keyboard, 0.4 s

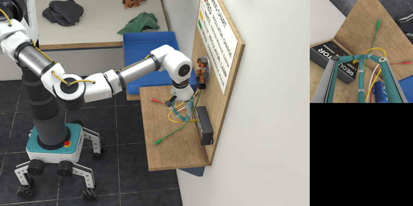R 154 985 862, 19 98 2, -34 4 94, 0, tips 0 -8 198, 3 2 201, -4 2 197. Base. Camera 1944, 2 72 69, 100 -3 0

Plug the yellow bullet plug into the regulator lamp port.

> thumb 0 -4 1 index 7 3 3 middle -6 3 2
